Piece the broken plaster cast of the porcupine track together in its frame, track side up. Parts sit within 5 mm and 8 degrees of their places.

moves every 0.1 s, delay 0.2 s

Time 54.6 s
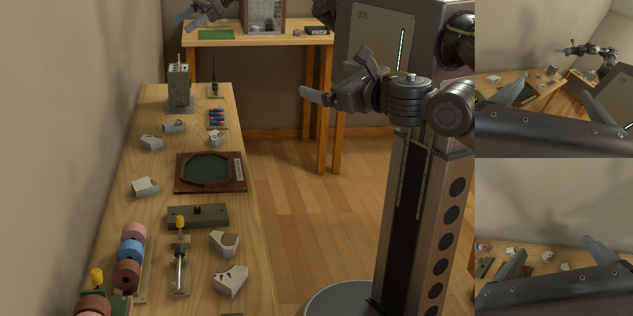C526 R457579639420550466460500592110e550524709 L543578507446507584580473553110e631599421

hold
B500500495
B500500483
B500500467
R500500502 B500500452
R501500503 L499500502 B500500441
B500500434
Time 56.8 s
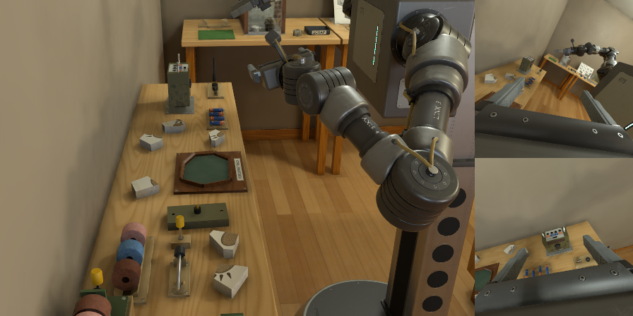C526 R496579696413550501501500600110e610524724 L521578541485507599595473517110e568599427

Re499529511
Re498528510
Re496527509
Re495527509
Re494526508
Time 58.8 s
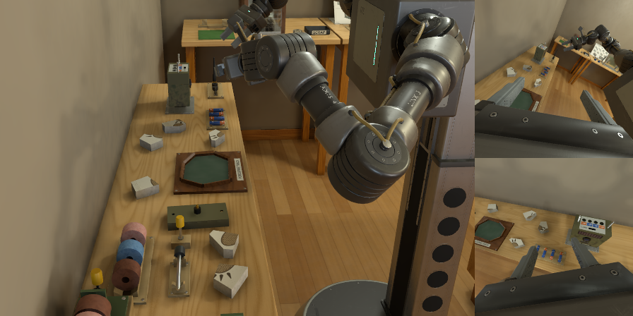C526 R491601667432566469447485583066e580562733 L498580538487536592596483521110e545587435

R497524469507482495500 L453503492481501502500e464454522
R497524468507482495500 L452504492481501502500e470444521
R497524468507482494500 L454504491482500502500e477441519
R497524469507482494500 L458503491483500503500e481446521
R497523470507482495500e461510480 L466502492486500503500e486454521
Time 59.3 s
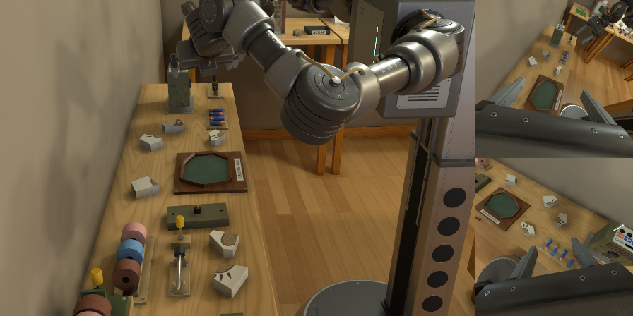C526 R489614651451576458422483560066e559575727 L474582535487562577597493522110e528563446

R498524469506482495500e463503479 L474502494489500502500e490464518
R498523470506483495500e463498478 L482501496493500501500e493474514
R498524470507483495500e463495476 L489501497496500501500
R497523470507482495500e463492474 L494501498
R497523470507482494500e463492471 L498501499499500500500
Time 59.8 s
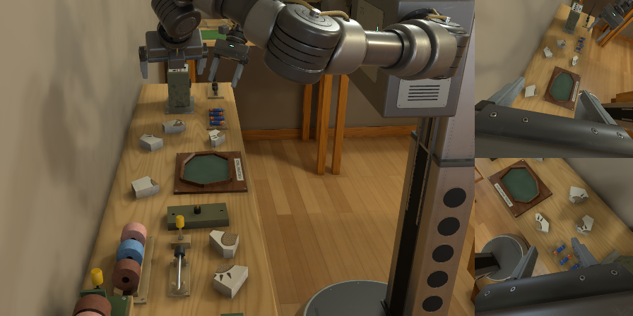C526 R487626636472585455406486531066e539577717 L462583532486574566598500522110e523547455

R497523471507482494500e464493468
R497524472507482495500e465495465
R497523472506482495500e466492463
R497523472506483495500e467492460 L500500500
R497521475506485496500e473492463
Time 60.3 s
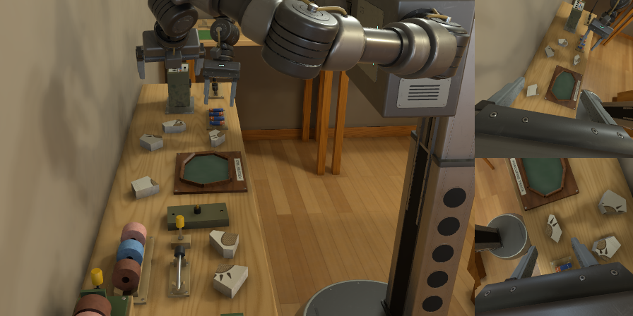C526 R485638621495592460400494499066e521573700 L461583532486574565598500522110e523547455

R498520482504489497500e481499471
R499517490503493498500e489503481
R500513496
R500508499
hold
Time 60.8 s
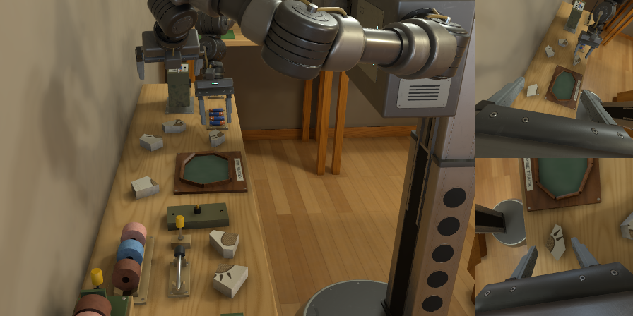C526 R484647613507594467402500481066e511573687 L461583532486574565598500522110e523547455

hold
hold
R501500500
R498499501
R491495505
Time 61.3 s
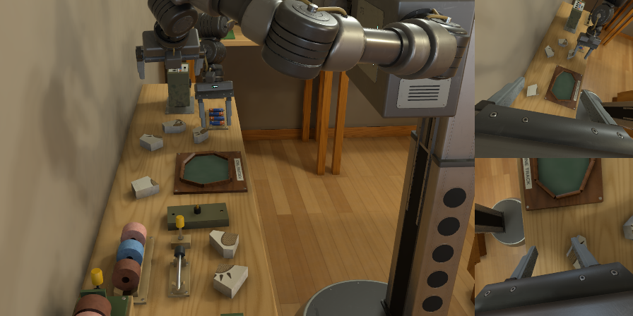C526 R484648613506594467402500481066e511573687 L461583532486574565598500522110e523547455

R486493507500499500500
R485496508
R489502506
R494505504
R498504501
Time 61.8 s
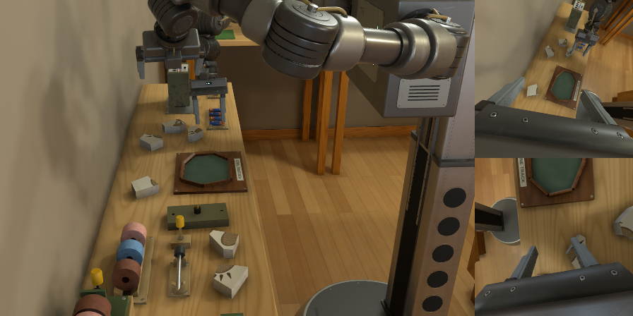C526 R479647616507594467402500480066e511572687 L461583532486574565598500522110e523547455

R500502500
R500501500
hold
hold
R490496505500502500500
R480493510500503500500
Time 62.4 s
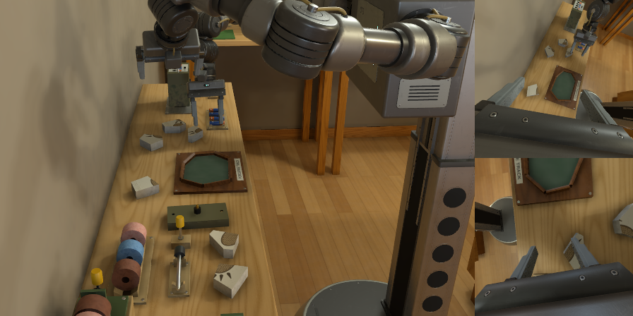C526 R478648617507594467402500480066e511572687 L461583532486574565598500522110e523547455

R475494512500504500500
R477499511500504500500
R485503507
R493505503
R499505501
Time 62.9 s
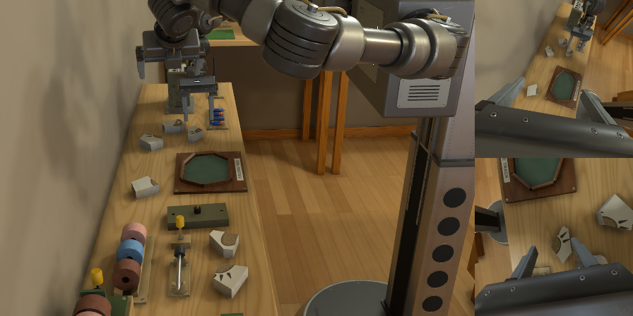C526 R469647621505594466401500486066e510571685 L461583532486574565598500522110e523547455

hold
hold
hold
R500508499
R499516499
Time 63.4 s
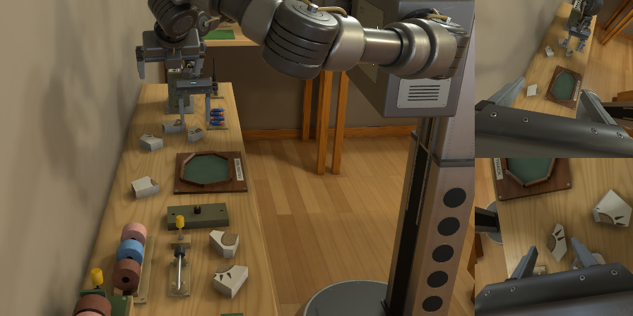C526 R468648622505594466401500486066e510571685 L461583532486574565598500522110e523547455

R500519500
R500516500
R500512500
R500508500
R500504500
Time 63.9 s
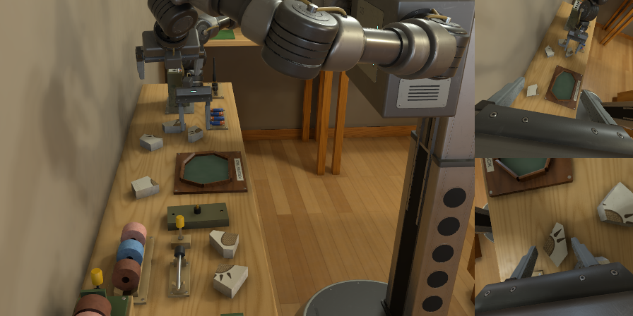C526 R468656622505594466401500486066e509576683 L461583532486574565598500522110e523547455

R501502500
hold
hold
hold
R500500500500500500460
R500500500500500500460
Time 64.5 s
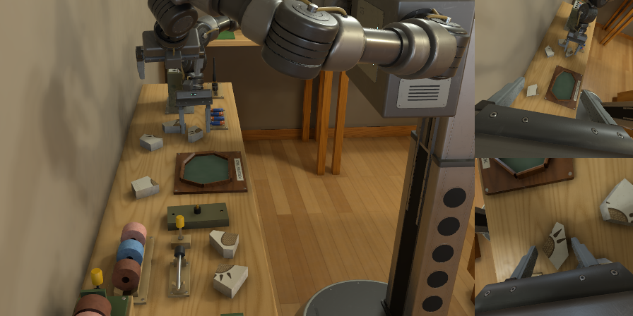C526 R468657622505594466401500486066e510576683 L461583532486574565598500522110e523547455

R500500500500500500460
R500500500500500500460
R500500500500500500490
R500500500500500500490
R500493500500500500490
R500481500
R501473497500504500500
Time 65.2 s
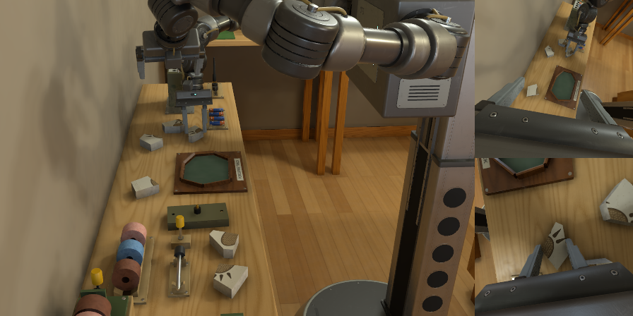C526 R468657622505594466401500486045e509576683 L461583532486574565598500522110e523547455

R502474493500510500500
R504482489500515500500
R504491486500518500500
R504498485500519500500
R504500485500520500500
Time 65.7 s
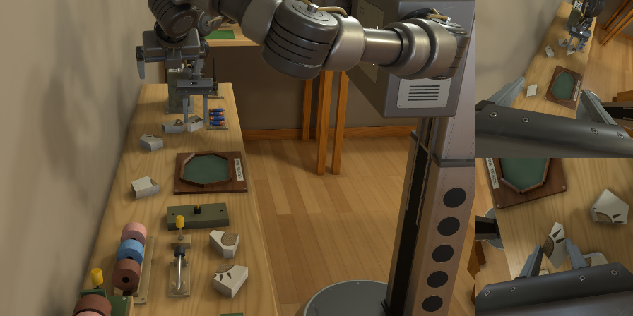C526 R469647619500594466400500501045e510573686 L461583532486574565598500522110e523547455

R504500486500520500500
R505500486499520500500
R504499486499520500500
R505500486500520500500
R505500486500519500500
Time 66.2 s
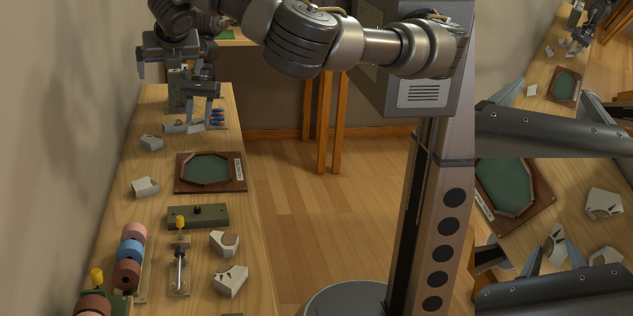C526 R470647611488594468407500535045e510576685 L461583532486574565598500522110e523547455

R505500486500519500500
R504499487500520500500e493494487
R504499487500520500500e491487483
R505499487500520500500e491489481
R505500486500520500500e490487477
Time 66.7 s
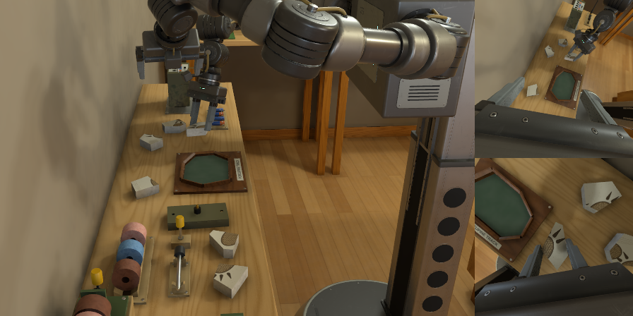C526 R472647604478594474424500565045e507574678 L461583532486574565598500522110e523547455

R505500487500520500500e490486477
R505499487500520500500e490482475
R505499487500520500500e491479470
R505500487501520500500e491478467 Le500498500
R506500487501519500500e492482465
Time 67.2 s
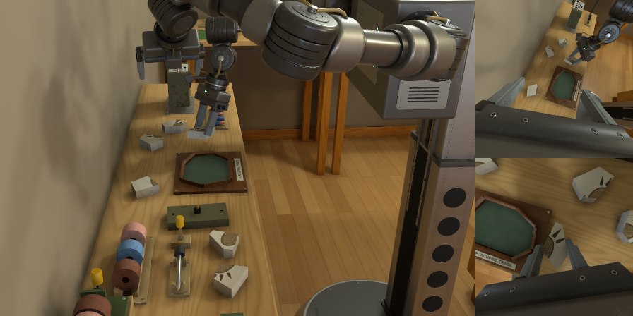C526 R475647597470594483451500587045e502567666 L461583532486574565598500522110e523547455

R506500487500520500500e494478464
R505499488500520500500e496475463
R505499488500520500500e497480461
R506499487500520500500e499483461
R506499487500520500500e501483461
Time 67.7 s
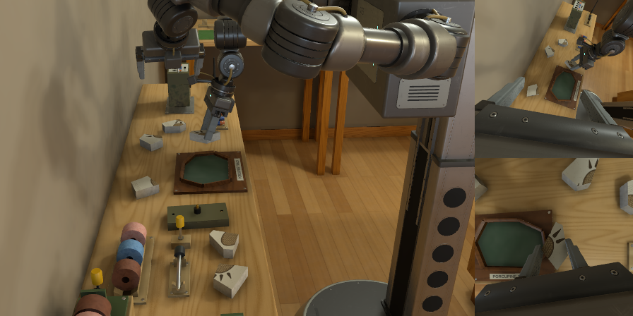C526 R477647591466594494484500599045e499556648 L461583532486574565598500522110e523546455

R507500487500520500500e503484461
R506499487500520500500e504487463
R507500488500520500500e506487462
R507500488500520500500e506491467
R507499487500520500500e506497469
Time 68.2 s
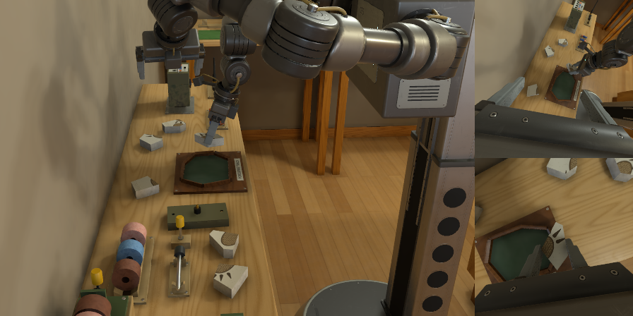C526 R480647584466594506519500598045e500549629 L461583532486574565598500522110e523546455

R507499487500520500500e507496470
R506500488500520500500e508495471
R507500487500519500500e508499473
R507502489500517500500
R505505491500513500500
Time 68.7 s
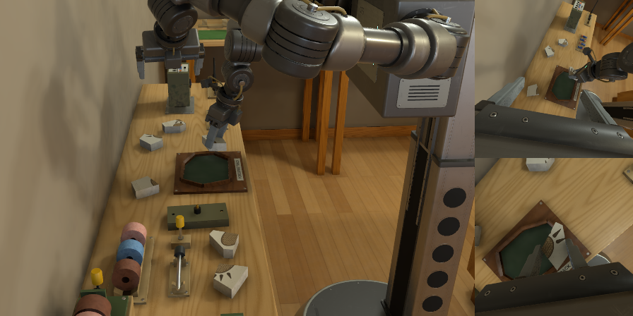C526 R483647578471594518552500586045e503547614 L461583532486574565598500522110e523546455

R503508496500508500500
R501508498
R500506500500501500500
hold
hold
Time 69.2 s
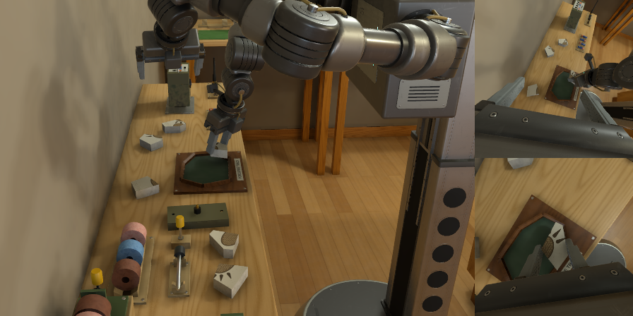C526 R485650575474594522565500576045e504551609 L461583532486574565598500522110e523547455

R500500500
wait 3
R501501500500501500500
R501502500
R500504500
R500504500
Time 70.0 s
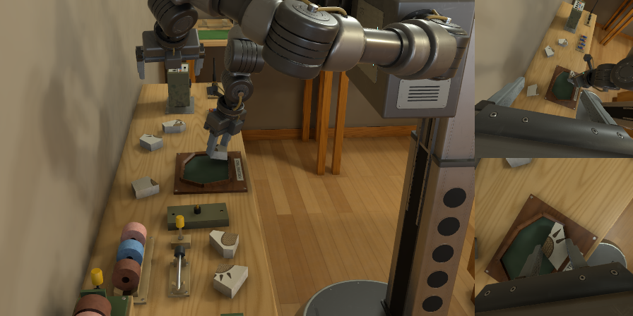C526 R485651575474594522566500576045e504552609 L461583532486574565598500522110e523547455

R500505500
R500505500
R501505500
R501505501
R501506502
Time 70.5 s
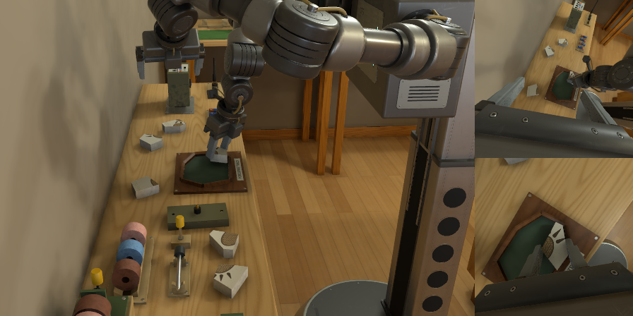C526 R485653575474594523566500575045e504554608 L461583532486574565598500522110e523547455

R501505502
hold
R501501500500500500510
R501501500500500500509
hold
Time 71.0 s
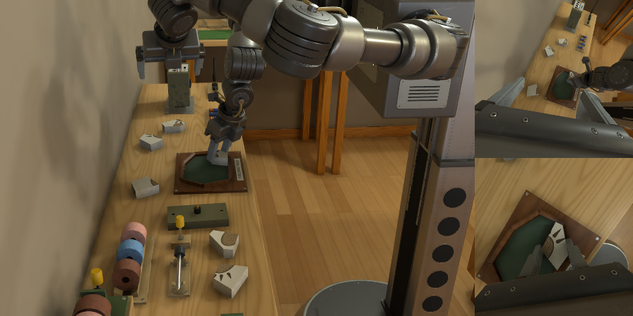C526 R485655575474594522566500575045e503555608 L461583532486574565598500522110e523547455

hold
hold
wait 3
R500488501500500500537
R499477501500499500500
R493472504500494501500
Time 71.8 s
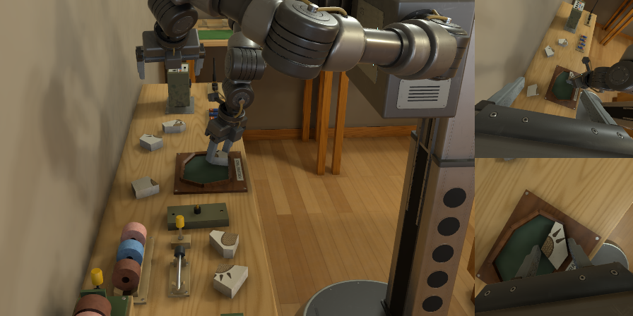C526 R486655575474594523566500576054e504554608 L461583532486574565598500522110e523547455

R488478507501487501500
R483487510501483501500
R481495511501481502500e497488518
R481499511501481502500
R481499510501480502500
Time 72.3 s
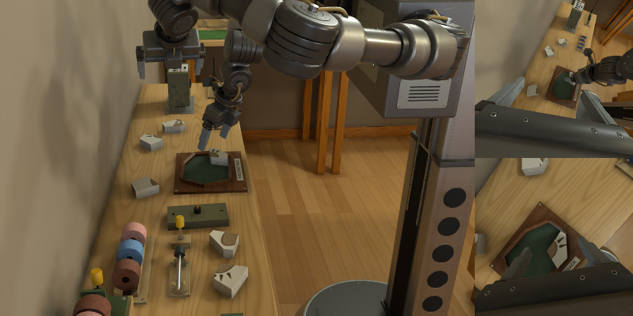C526 R480645578469593518551500586091e503546616 L461583532486574565598500522110e523547455

R482500510501480502500
R481500511500480502500
R481500511500481502500
R482499510500481503500
R482499510500480503500
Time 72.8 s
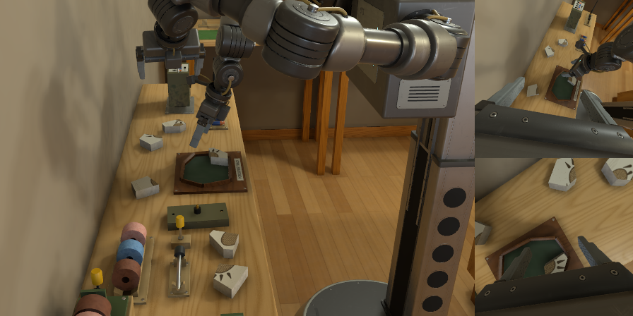C526 R471645584461592507518500598091e501543627 L461583532486574565598500522110e523547455

R482499510500480502500
R482499510499480502500e497507537
R482500510499480502500e498508538
R482500510499480502500e499508534
R482500510499480503500e500510532
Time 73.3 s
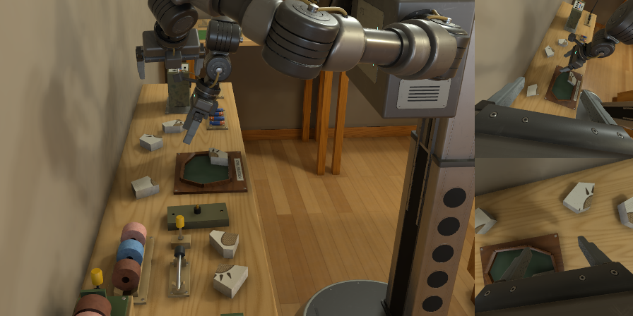C526 R462645589457590493483500599091e500545644 L461583532486574565598500522110e523547455

R483500510499480503500e501513534
R483499510499480502500e502512531
R483499510499480502500
R484500510498480502500e504509526
R484500510498480502500e504515526
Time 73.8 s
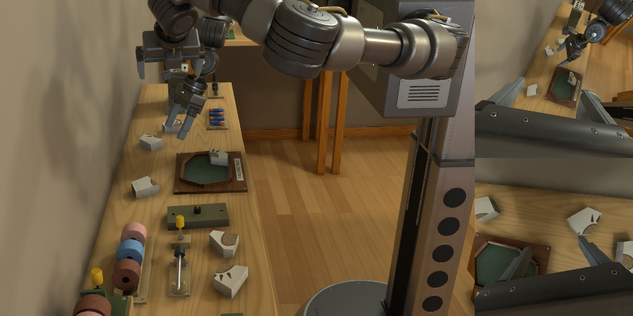C526 R453645594459588477451500587091e501549659 L461583532486574565598500522110e523546455

R484499509498480502500
R484499509498480502500
R483499510498480502500
R484500510498480501500
R484500510498481501500
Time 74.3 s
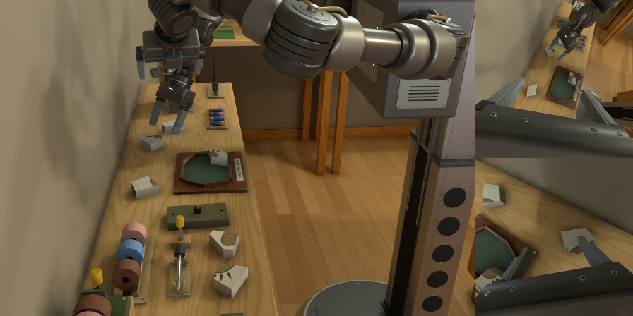C526 R444644599467586461424500565091e503554668 L461583532486574565598500522110e523547455

R485500510498481501500
R486500510498482501500e498512496
R488503508499485501500
R492507505499490501500
R496508502499494501500
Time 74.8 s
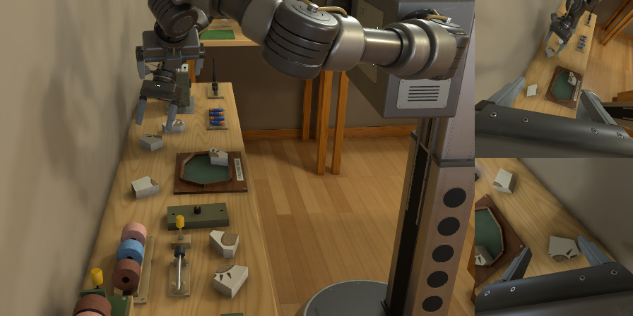C526 R437644604481584450407500536091e502559666 L461583532486574565598500522110e523547455

R499508501
hold
R500502501
hold
hold
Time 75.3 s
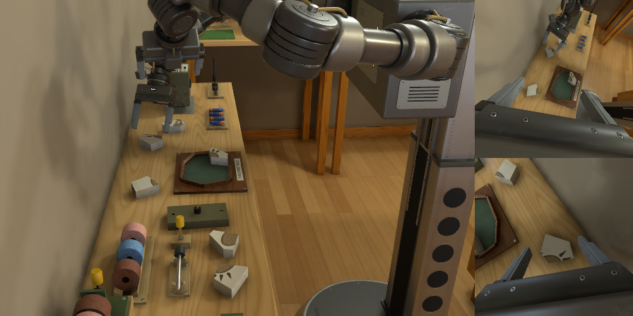C526 R435648605484584448404500529091e501562665 L461583532486574565598500522110e523547455

hold
R502507501
R503514502
R502518502500501500500
R501516501
R500511500
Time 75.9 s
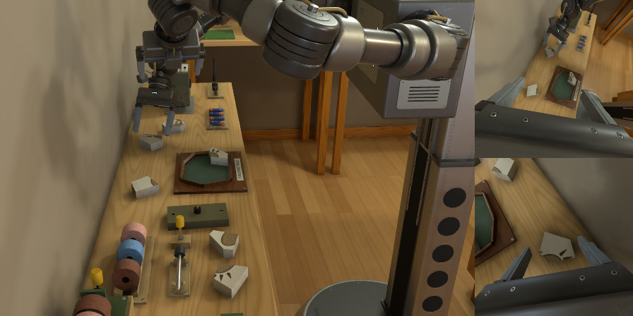C526 R436653606483584448405500530091e501565665 L461583532486574565598500522110e523547455

R500508500
R500504500
hold
R500500500
R500500500500500500460
